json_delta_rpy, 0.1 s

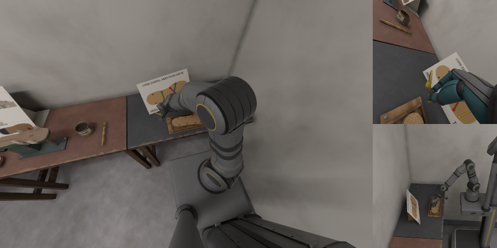R 438 165 153, 3 -5 -100, 87 50 0, 0, tips 12 35 105, 13 47 106, 6 37 57. Base. Camera 5 143 740, 49 -12 -86, -24 -97 0

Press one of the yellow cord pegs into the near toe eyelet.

{}
